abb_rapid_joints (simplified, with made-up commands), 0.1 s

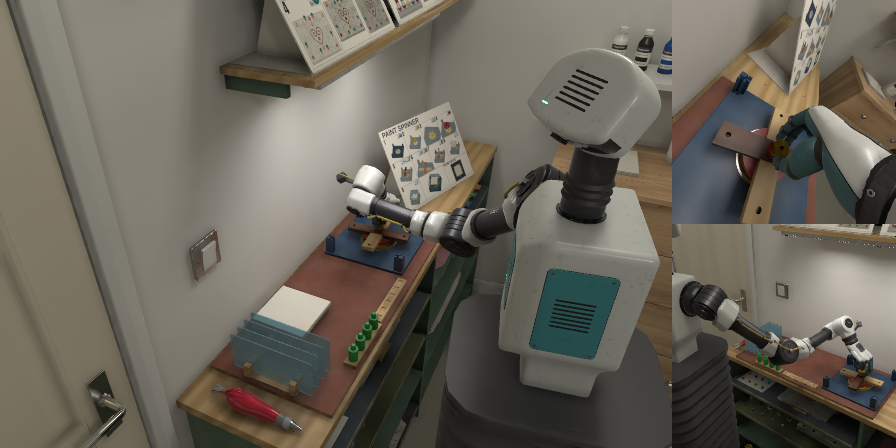R joints 27 36 61 -5 -92 88, 420 -629 91, 1 0 -100, -27 -96 -1, 21, tips 13 27 125, 24 64 125, 6 63 124, -10 43 56, -22 41 51. Torso joints 443. Base. Camera 139 734 970, 25 -81 -54, -96 -29 -1
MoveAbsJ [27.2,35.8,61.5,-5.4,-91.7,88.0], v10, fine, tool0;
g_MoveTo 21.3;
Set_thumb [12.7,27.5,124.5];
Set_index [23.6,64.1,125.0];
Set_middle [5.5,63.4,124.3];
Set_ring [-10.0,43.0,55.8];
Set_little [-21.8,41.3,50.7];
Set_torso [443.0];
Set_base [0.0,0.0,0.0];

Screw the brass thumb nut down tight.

MoveAbsJ [38.7,32.5,45.3,-11.4,-95.9,99.9], v800, fine, tool0;
g_MoveTo 5.9;
Set_thumb [18.7,51.5,116.5];
Set_index [21.8,53.2,121.4];
Set_middle [5.5,55.1,120.6];
Set_ring [-10.1,43.3,55.6];
Set_little [-21.4,41.3,50.6];
